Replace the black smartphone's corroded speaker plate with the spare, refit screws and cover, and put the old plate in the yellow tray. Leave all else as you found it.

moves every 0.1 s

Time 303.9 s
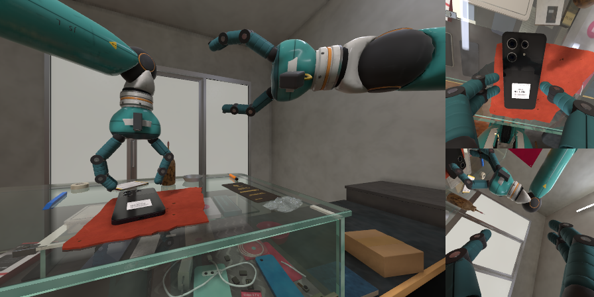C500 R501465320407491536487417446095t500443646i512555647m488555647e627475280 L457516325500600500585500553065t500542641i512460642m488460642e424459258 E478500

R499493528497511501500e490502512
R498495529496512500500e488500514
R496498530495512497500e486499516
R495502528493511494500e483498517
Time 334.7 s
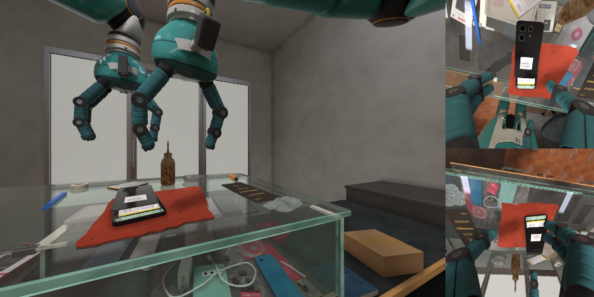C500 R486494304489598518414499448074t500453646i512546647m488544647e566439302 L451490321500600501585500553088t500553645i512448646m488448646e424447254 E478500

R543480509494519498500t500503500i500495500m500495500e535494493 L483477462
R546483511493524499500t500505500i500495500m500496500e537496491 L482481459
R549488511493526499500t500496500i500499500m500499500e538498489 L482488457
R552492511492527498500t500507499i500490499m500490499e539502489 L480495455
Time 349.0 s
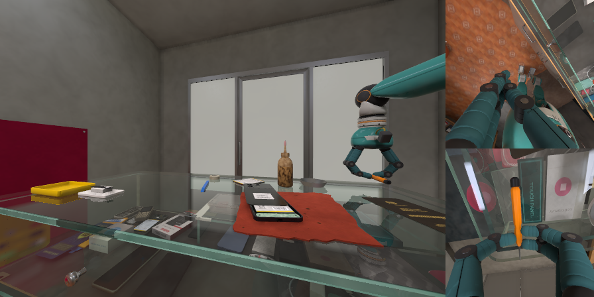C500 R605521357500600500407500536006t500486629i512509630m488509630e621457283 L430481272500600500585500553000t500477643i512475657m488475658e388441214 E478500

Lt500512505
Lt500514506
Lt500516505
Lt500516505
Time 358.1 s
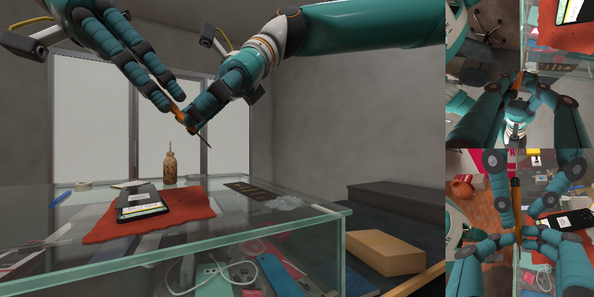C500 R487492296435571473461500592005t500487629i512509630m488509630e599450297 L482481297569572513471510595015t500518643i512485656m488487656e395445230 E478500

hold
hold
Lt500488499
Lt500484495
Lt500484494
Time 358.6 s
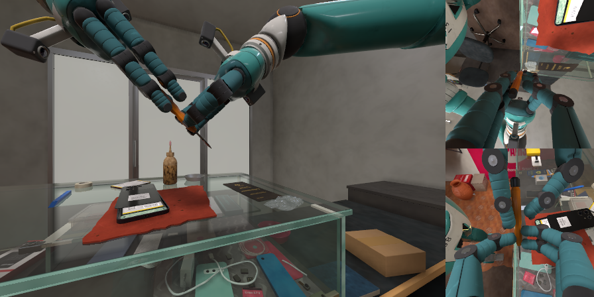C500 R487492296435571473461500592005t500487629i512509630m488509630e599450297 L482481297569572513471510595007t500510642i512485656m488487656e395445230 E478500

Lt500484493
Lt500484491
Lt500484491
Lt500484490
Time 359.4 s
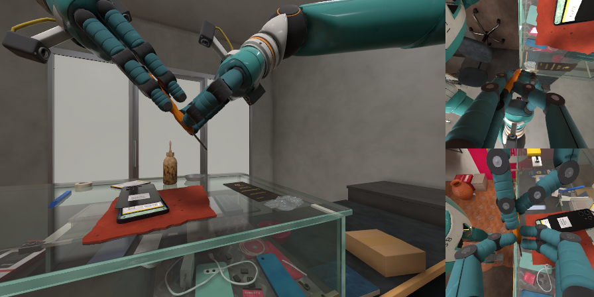C500 R487492295435571472461500592004t500486630i512508630m488509630e599450297 L482481297568572514470510595000t500496637i512478657m488487656e395445230 E478500

hold
Lt500501501i500501500
Lt500512504i500501500
Lt500509501
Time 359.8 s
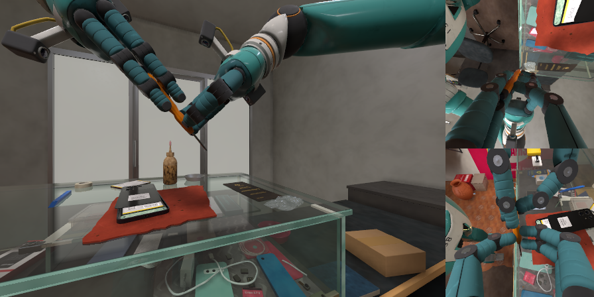C500 R487492295435571473461500592004t500486629i512508630m488509631e600450297 L481481297568572514471510595000t500500639i512477657m488487656e395445230 E478500

L501500499t500509501
Lt500509500
Lt500511502
Lt500515506
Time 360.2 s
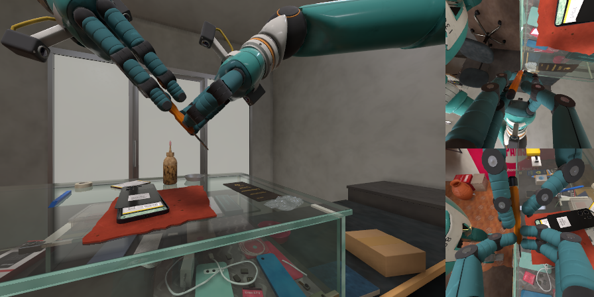C500 R487492296435571473461500592004t500487629i512508630m488509631e599450297 L482481297568572513471511595013t500512640i512478657m488487656e395445231 E478500

Lt500509505
Lt500503503
hold
Lt500496499
Lt500495498
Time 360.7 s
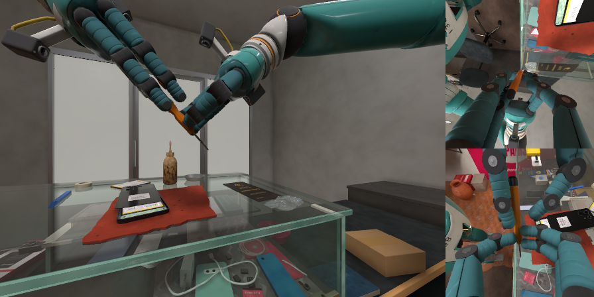C500 R487492296435571473461500592004t500487629i512508630m488509631e599450297 L482481297568572513471511595020t500519645i512478657m488487656e396445231 E478500

Lt500495497
Lt500498499
L498501499501499501500t500499499
L497502498502497503500
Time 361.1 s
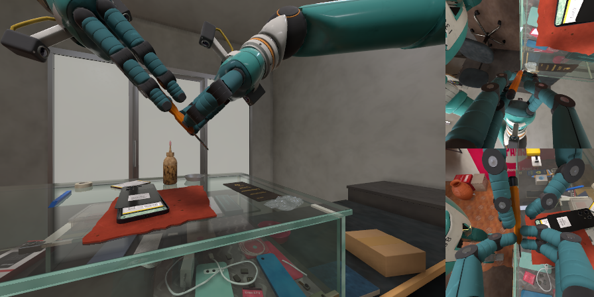C500 R487492296435571473461500592004t500487629i512508630m488509631e599450297 L481481297568572514470510595016t500515643i512478657m488487656e395444230 E478500

L498502498
Lt500501501
hold
hold
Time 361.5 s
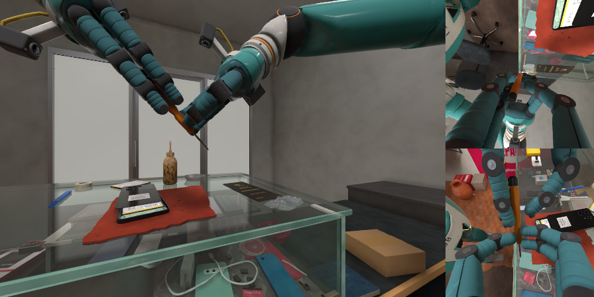C500 R487492296435571473461500592004t500487629i512508630m488509631e599450297 L481482296566574516468508595016t500515643i512478657m488487656e395443229 E478500

Lt500491502i500511499m500503499
Lt500471500
Lt500453491i500511498
Lt500454484m500502500
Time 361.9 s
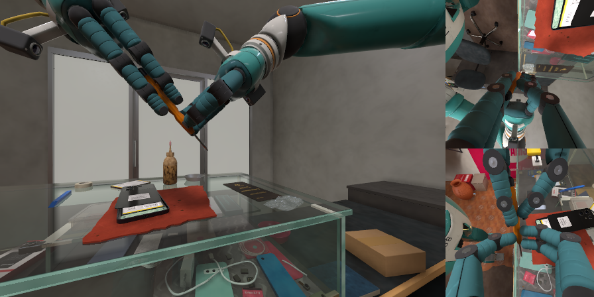C500 R487492295435571472461500592004t500486630i512508630m488509630e599450297 L480482297566574517468508594000t500499649i512484657m488486656e395443229 E478500

Ri500498500 Lt500456476i500505499m500503500
Ri500500501 Lt500456469i500512498m500506499
Rt500509494i500498498m500498499 Li500515497
Rt500510494i500498498m500499500 Lt500459470i500520496m500513498
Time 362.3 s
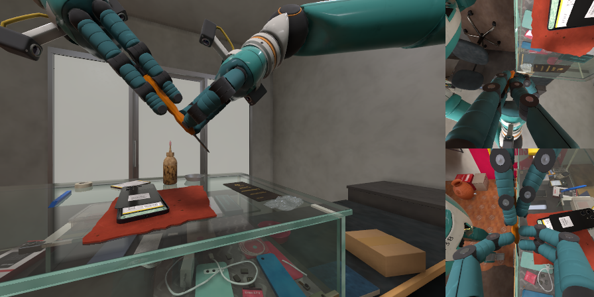C500 R487492294436571472461501592005t500484631i512506630m488505629e600450297 L480482298565574518466506594000t500489649i512476658m488477657e395443229 E478500

Rm500500501 Lt500460471m500517497
Lt500474485i500519497m500523496
Lt500501500
Rt500510495m500498498 Lt500511504i500521497
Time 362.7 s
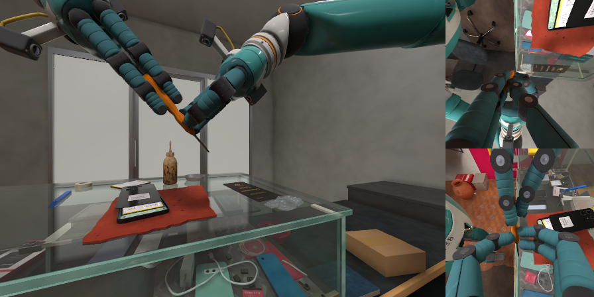C500 R487492295436571472461500592004t500484631i512505628m488506630e600450297 L480482298565574518466506594000t500490649i512477657m488479657e395443228 E478500

Li501517497m500517497
Rt500508496i500498499 L503501497t500500499i501510498m500507499
Ri500496498 Lt500497498i501507498m500501500
Lt500499499i501506499m499499500
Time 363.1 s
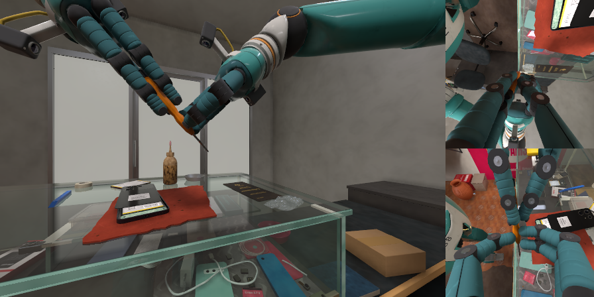C500 R487492296435571472461500592004t500485630i512507629m488507630e600450297 L480482296565574516468508594000t500503653i512488656m488491656e395443229 E478500

hold
hold
hold
hold
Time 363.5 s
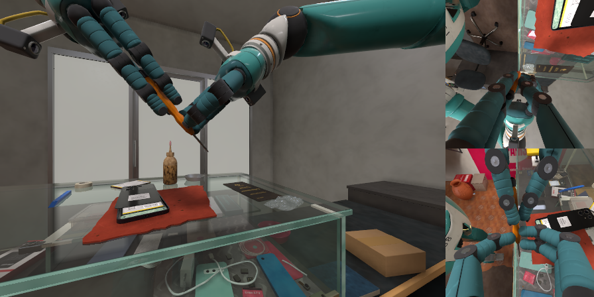C500 R487492296435571473461500592004t500485630i512507629m488507630e600450297 L481482296566574516468508594000t500505653i512489656m488491655e395443229 E478500

hold
Li500504499
hold
Lm500499500
hold
Lt500511502i500501500
Lt500507500i500500501
Lt500507500m500499500
Lt500507500
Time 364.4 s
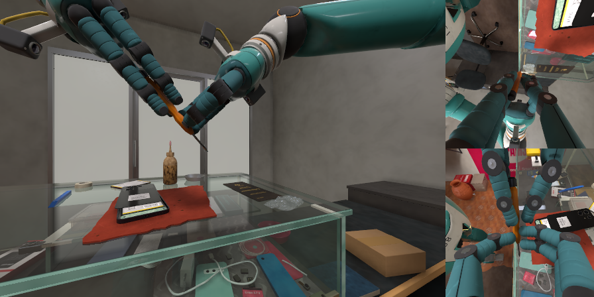C500 R487492296435571473461500592004t500486630i512507629m488507630e600450297 L481482296566574516468508595006t500512654i512487657m488491655e395443229 E478500

Lt500507499
Lt500508499
Lt500509499
Lt500505499
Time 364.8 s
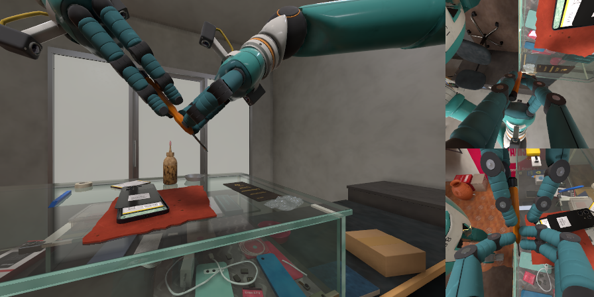C500 R487492296435571473461500592004t500486630i512507629m488507630e599450297 L481482296566574516468508595015t500521653i512488656m488491655e395443229 E478500

Ri500495497 Lt500500499
Lt500497498
Lt500497498
Lt500497498m500501500
Lt500496498
Lt500509499
Lt500509499
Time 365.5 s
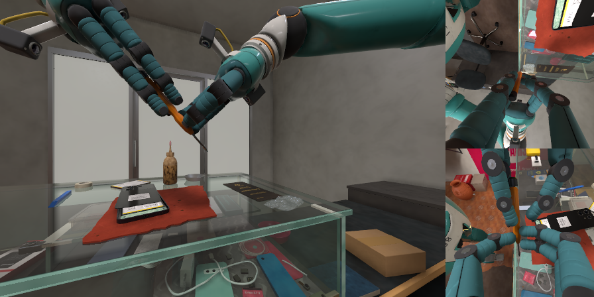C500 R487492296435571473461500592004t500486630i512507629m488507630e599450297 L481482296566574516468508594013t500520649i512488656m488491655e395443229 E478500

Lt500502499
Rt500506497i500494496 Lt500481495
hold
Lt500481494
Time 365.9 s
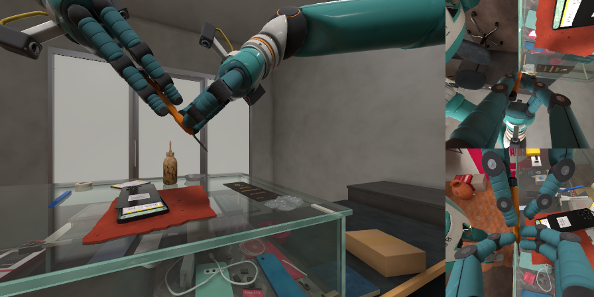C500 R487492296435571473461500592004t500486631i512507629m488507630e599450297 L481482296566574516468508594004t500511646i512488656m488491655e395443229 E478500

Lt500489495
Lt500490495
Lt500489494
Lt500487493i500502499
